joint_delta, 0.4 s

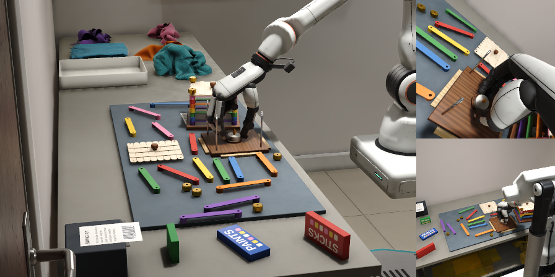R joints 8 -4 130 15 21 -33, 560 -27 48, 0 -1 -100, 100 4 0, 32, tips 22 38 177, 34 92 178, 9 90 176, -15 61 80, -31 59 73. Torso joints 374. Base. Camera 981 1706 711, -18 -92 -36, -98 20 0

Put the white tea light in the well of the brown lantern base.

R500501500501500500510t500497500i500505500m500509502r501495509l501496509 B500500500
